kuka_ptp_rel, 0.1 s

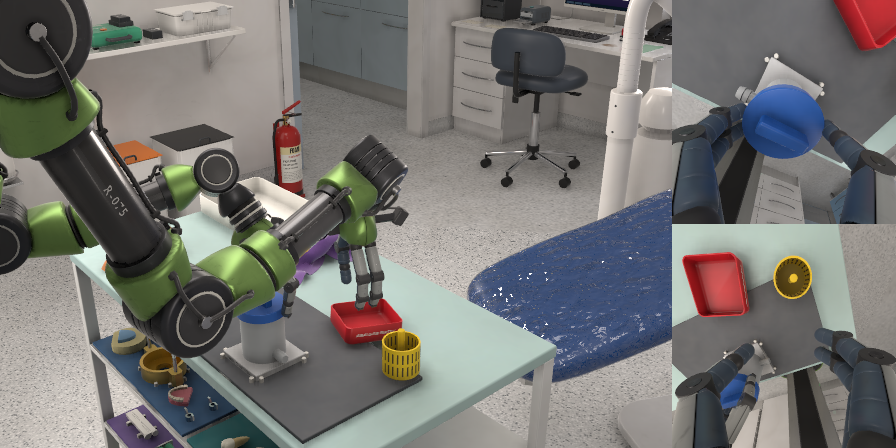R joints -6 16 93 36 -91 119, 576 -102 1044, 0 0 -100, -28 -96 0, 66, tips 0 -42 146, 12 41 147, -12 41 147. L joints -18 2 102 29 -76 133, 483 38 987, 0 0 -100, 43 -90 0, 78, tips 0 48 145, 12 -47 147, -12 -48 146. Torso joints 798. Base. Camera -121 -976 1665, 55 73 -42, 79 -61 -3

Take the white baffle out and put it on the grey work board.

L: PTP_REL {A1 -0.64, A2 -0.38, A3 0.61, A4 -2.25, A5 1.17, A6 3.95}
L: GRIP(63.3)
